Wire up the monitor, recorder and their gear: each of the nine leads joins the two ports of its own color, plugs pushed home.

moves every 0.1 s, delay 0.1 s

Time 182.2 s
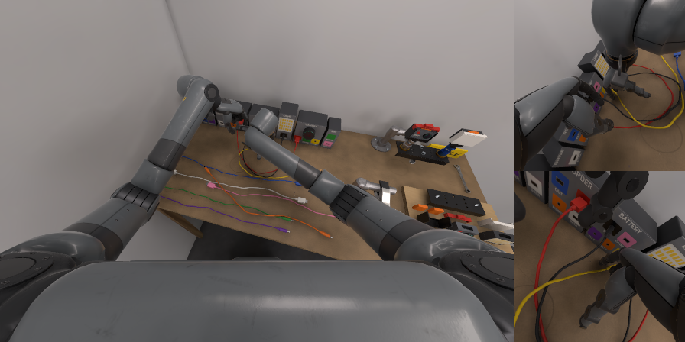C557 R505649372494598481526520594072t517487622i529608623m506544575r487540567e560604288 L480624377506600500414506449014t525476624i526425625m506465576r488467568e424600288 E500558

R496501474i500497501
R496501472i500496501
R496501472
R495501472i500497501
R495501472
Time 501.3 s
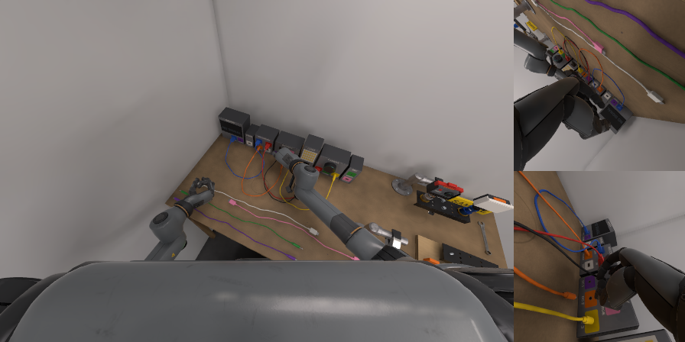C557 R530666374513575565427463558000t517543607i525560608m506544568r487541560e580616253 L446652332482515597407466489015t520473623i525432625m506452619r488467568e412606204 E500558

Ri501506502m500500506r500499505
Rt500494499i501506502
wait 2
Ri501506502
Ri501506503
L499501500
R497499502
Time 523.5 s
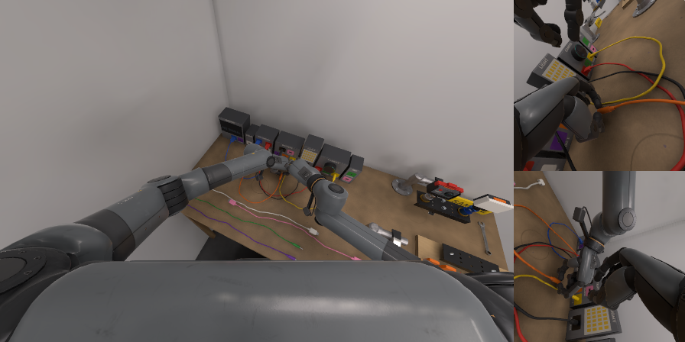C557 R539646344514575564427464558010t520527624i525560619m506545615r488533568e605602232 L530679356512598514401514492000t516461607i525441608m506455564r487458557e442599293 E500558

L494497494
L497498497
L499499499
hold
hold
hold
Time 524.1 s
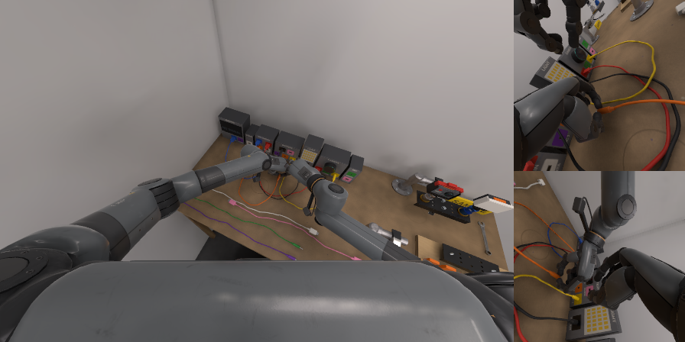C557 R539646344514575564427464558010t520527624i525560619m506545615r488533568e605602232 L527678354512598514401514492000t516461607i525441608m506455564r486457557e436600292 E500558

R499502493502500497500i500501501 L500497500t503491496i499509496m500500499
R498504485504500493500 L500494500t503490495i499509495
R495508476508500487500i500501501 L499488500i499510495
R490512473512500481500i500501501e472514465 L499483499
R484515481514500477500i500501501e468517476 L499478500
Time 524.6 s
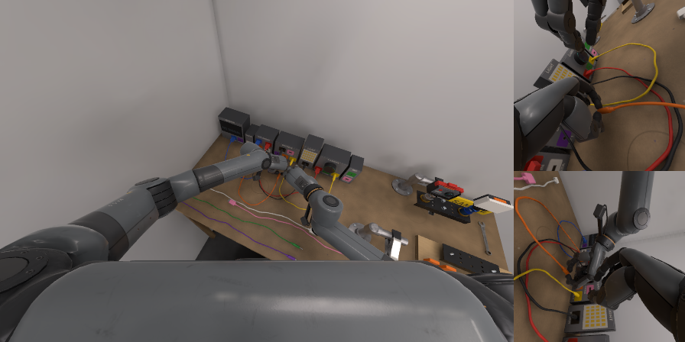C557 R537649336525567570422471555010t520527624i525562620m506545615r488533568e600604224 L527674354513598514401514492000t516460607i525441609m506455563r486457557e435600292 E500558

R479517494515500476500i500501501e470519495 L499476502500500501500
R473518510515500475500i500501501 L499477507
R470518522514500476500i500501501 L498481511
R471515526512500480500i500502501 L497488511499501500500
R476511523510499484500i500502501 L496495510
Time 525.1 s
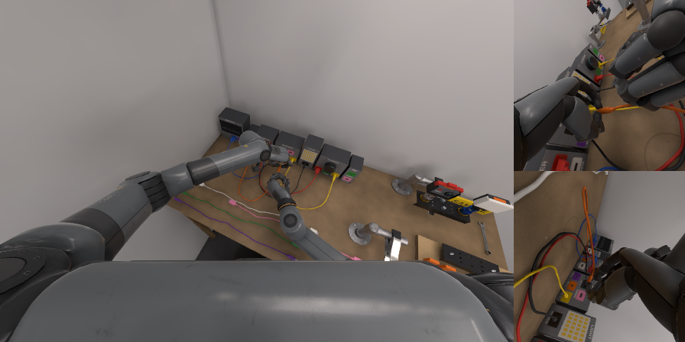C557 R525657340547529583414494551011t520527624i525564622m506545615r488533568e584615225 L526662357512598514401513492000t516460607i525441609m506455563r486457557e431596294 E500558

R486506514506499490500i500502501 L497498507
R495503505i500502501
R499501501i500502501 L500500500
R500500500500500500500 Lt504489494i499509495
Ri500502501
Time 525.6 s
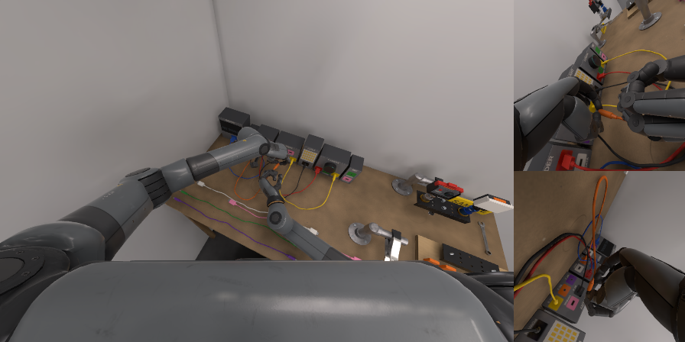C557 R519659345550516585414501550012t520527624i525566623m506545615r488533568e577619235 L525662360512598514401513493000t515459607i525443608m506455563r486457557e432595296 E500558

hold
Ri500502501
hold
hold
Lt505492496i499506497r500500499
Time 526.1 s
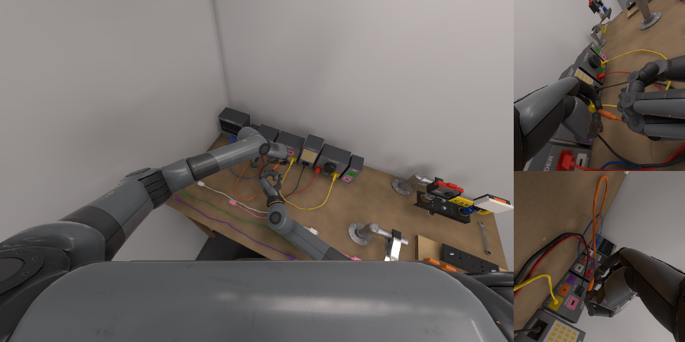C557 R520659345550516585414501550013t520527624i525568624m506545615r488533568e577619235 L525662360512598514401513493000t514459607i525443608m506455563r486457557e432595296 E500558

Lt505495498i500504498
Lt505496498
hold
Li500504498
Lt504494497
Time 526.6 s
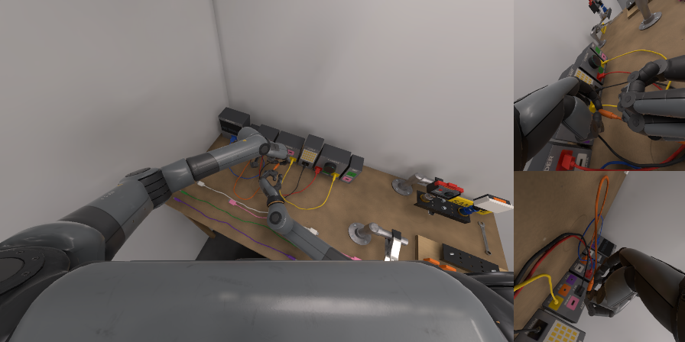C557 R520659345550516585414501550013t520527624i525567624m506545615r488533568e577619235 L525662360512598514401513493000t515460607i525443608m506455563r486457556e432595296 E500558

Lt504493496i500505497
Lt504492496i499506497
Lt504491495i499508496
Lt504490494
Lt504489494i499509495
Lt505489494
Li499508495
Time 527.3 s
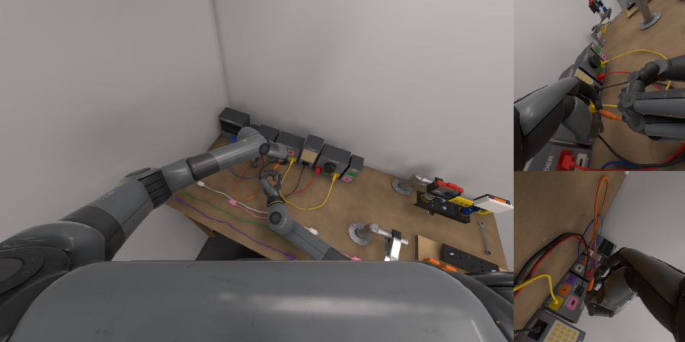C557 R520659345550516585414501550013t520527624i525567624m506545615r488533568e577619235 L525662360512598514401513493000t515459607i525443608m506455563r486457556e432595296 E500558

Lt505493496i500505497
Lt505495497i500503498
hold
Li499504498
R499500502500501500500 Lt504493496i499506497
R497501507502506498500 Lt504492495i499507496
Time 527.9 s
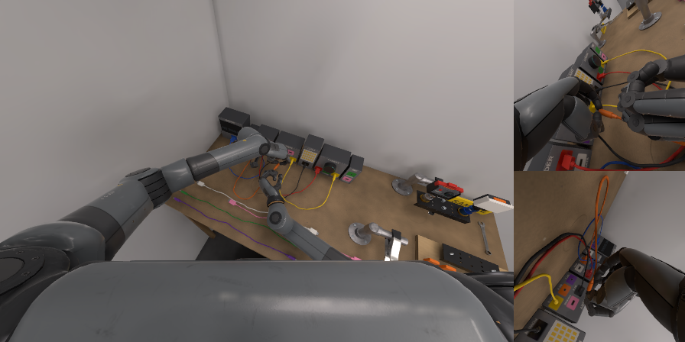C557 R520659345550516585414501550013t520527624i525567624m506545615r488533568e577619235 L525662360512598514401513493000t515460607i525442608m506455563r486457556e432595296 E500558

R497503513504512497500 Lt504490495i499508496
R499504521505516496500 Lt505489494i499509495
R501504524505517495500 Li499510495
R504502517503511497500 Lt506490494
R506501509i500499500 Lt507490494i499511495
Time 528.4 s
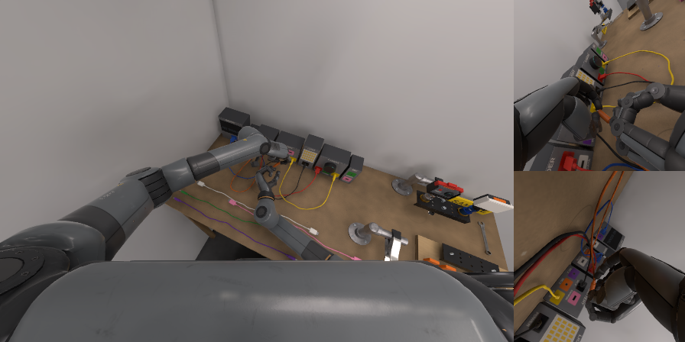C557 R518661352567508574426502567014t520527624i526569625m506545615r488533568e562622242 L526661360512598514401513493000t512458607i525442608m506455563r486457556e432595296 E500558

Lt508490494
hold
hold
hold
hold
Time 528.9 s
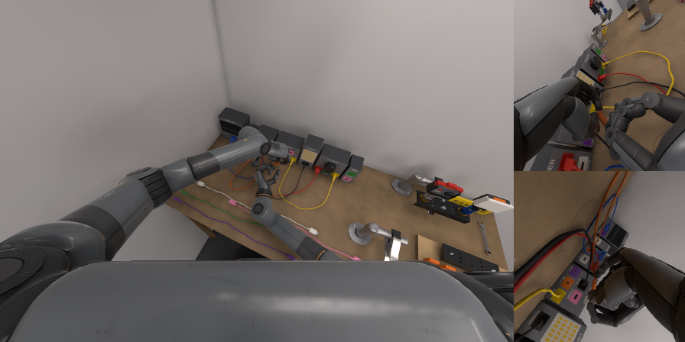C557 R518661354569507572427502569015t520527624i526572625m506545615r488533568e560622244 L526661360512598514401513493000t509457607i525443608m506455563r486457556e432595297 E500558

hold
R506498502
hold
R505499502
hold
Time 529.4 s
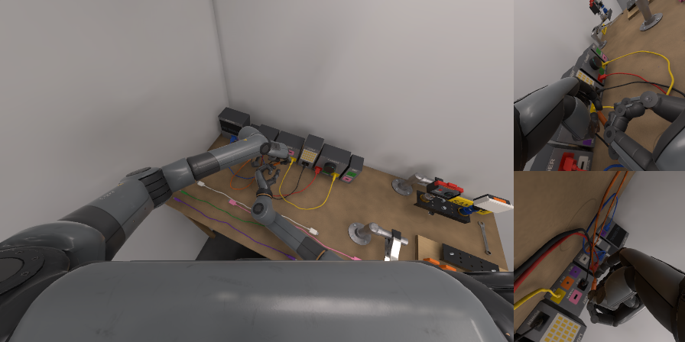C557 R518661354569507572427502569016t520526624i526572625m506545615r488533568e560622244 L526661360512598514401513493000t509457607i525443608m506455563r486457556e432595296 E500558

hold
hold
hold
hold
hold
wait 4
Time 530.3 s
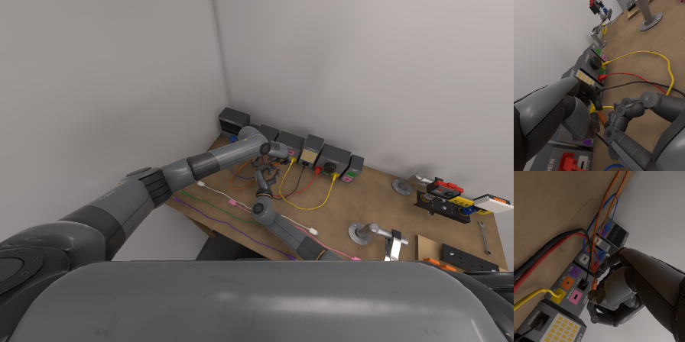C557 R519661354569507572427502569016t520526624i526572625m506545615r488533568e560622243 L526661360512598514401513493000t509457607i525443608m506455563r486457556e432595296 E500558

hold
hold
hold
hold
hold
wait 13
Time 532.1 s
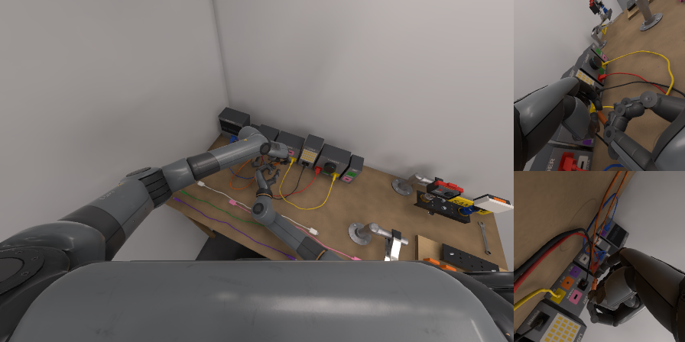C557 R519661354569507572428502569016t520526624i526572625m506545615r488533568e560622244 L526661360512598514401513493000t509457607i525443608m506455563r486457556e432595296 E500558

hold
hold
hold
hold
hold
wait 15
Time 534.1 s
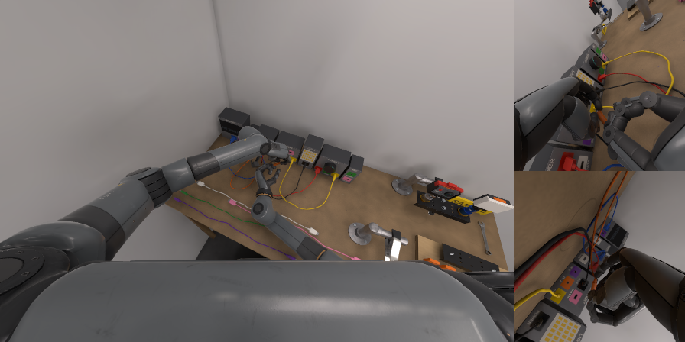C557 R519661354569507572428502569015t520526624i526572625m506545615r488533568e560622244 L526661360512598514401513493000t509457607i525443608m506455563r486457556e432595296 E500558

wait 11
R503499500
R501500498
R499500493
R497500489 Lt509489494i499511494
R495500485
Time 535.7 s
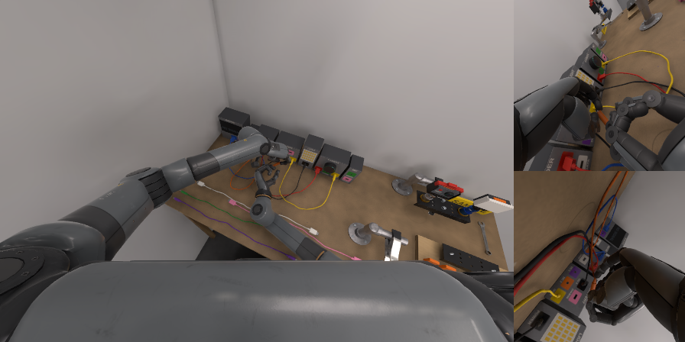C557 R518661352569507572428502569015t520526624i526571625m506545615r488533568e560622243 L526661360512598514401513493000t510457607i525443608m506455563r486457556e432595296 E500558

R494500484
R495501486
R497501489 Lt506494498i499508496m500500501r500500501
R498501493 Lt506497499i500505498m500501502r500500502
R499500497 Lt505498500i500504498m500501504r500501503
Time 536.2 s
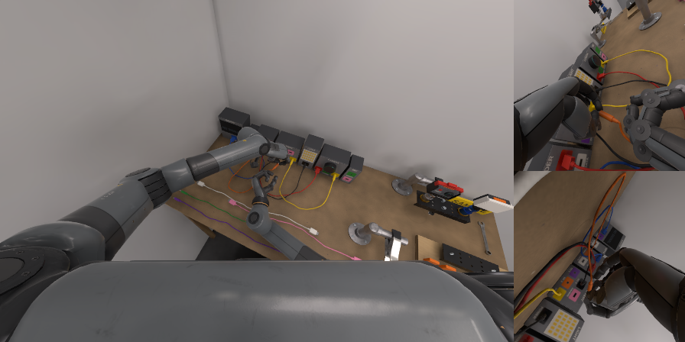C557 R515661345570507571428502570014t520526624i525568625m506545615r488533568e559622238 L525662360512598514401513493000t513455606i525445609m506455563r486457556e432595296 E500558

Lm500501504r500501504
Lr500501503
Lt503497498
hold
Lr500500499
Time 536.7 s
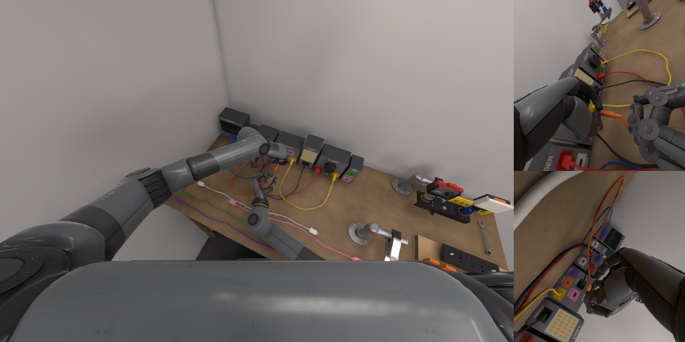C557 R515661344570507571428502570014t520526624i525568625m506545615r488533568e559622238 L525662360512598514401513493000t514456607i525444610m506456568r487459561e432595296 E500558

Lm500500499
hold
hold
R501497501
R503495504
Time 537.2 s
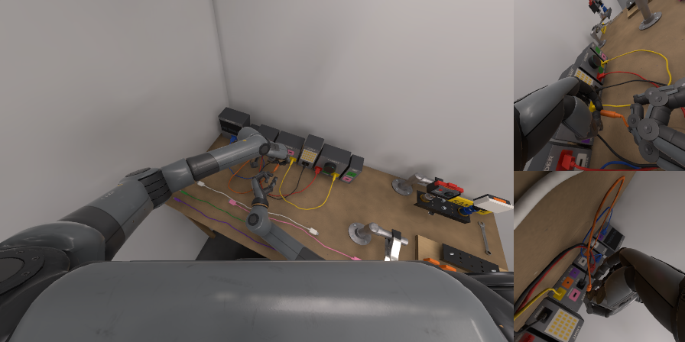C557 R515661344570507571428502570014t520526624i525568625m506545615r488533568e559622238 L525662360512598514401513493000t515457607i525444609m506456567r487459560e432595296 E500558

R505493509
R507492514
R509497516
R509504516
R507508511
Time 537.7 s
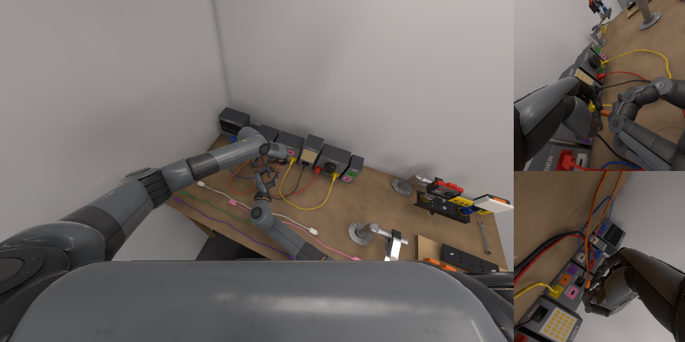C557 R518658350570507571428502570014t520526624i525568625m506545615r488533568e561622240 L525662360512598514401513493000t515457607i525444609m506456567r487459560e432595296 E500558

R504510505
R501507502
R500503500
hold
hold
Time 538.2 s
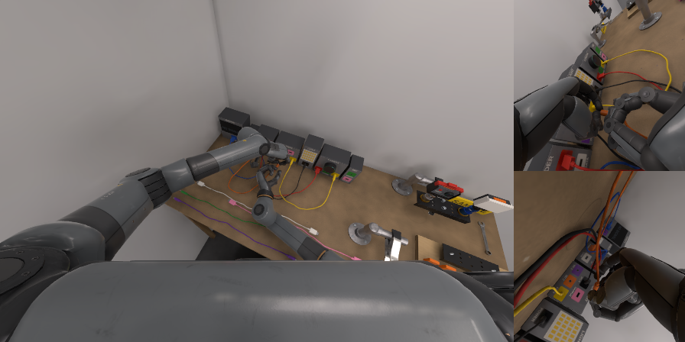C557 R520662353570507571428502570014t520526624i525568625m506545615r488533568e561622244 L525662360512598514401513493000t515457607i525444609m506456567r487459560e432595296 E500558

R500500500
hold
Rt499507500i499493500
Rt500514500i499484495
Ri499484495
Ri499485494
Rt501507499i499486493m500501501
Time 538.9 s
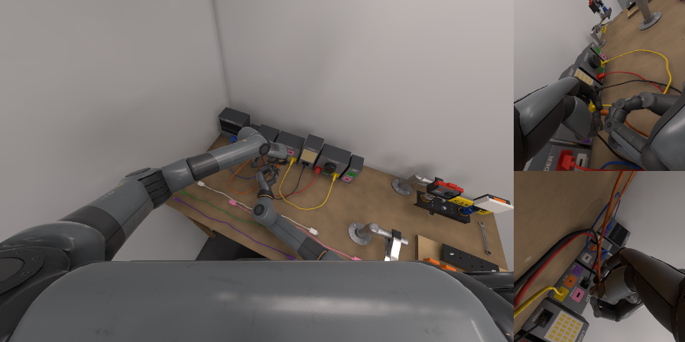C557 R520662353570507571428502570000t520536624i524556622m506545615r488533568e561622244 L525662360512598514401513493000t515457607i525444609m506456567r487459560e432595296 E500558

Rt501510497i499486492m500502501
Rt501514495i499486492m500503502
Rt501518493i499486492m500505503
Rt502521491m500507505
Rt502523489m500508506
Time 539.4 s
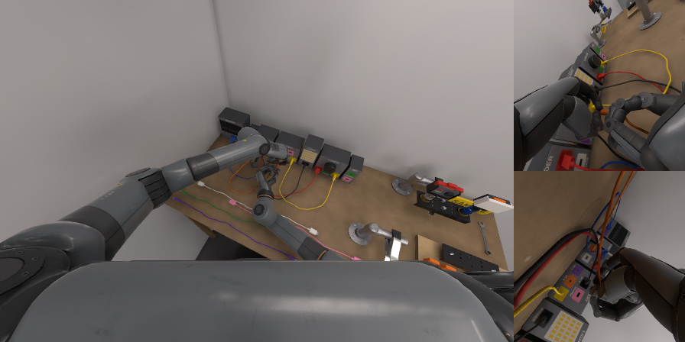C557 R520662353570507571428502570000t520537624i524554620m506544614r488533568e561622244 L525662360512598514401513493000t515457607i525444609m506456567r487459560e432595296 E500558

hold
hold
hold
hold
Lt501496498i500504498
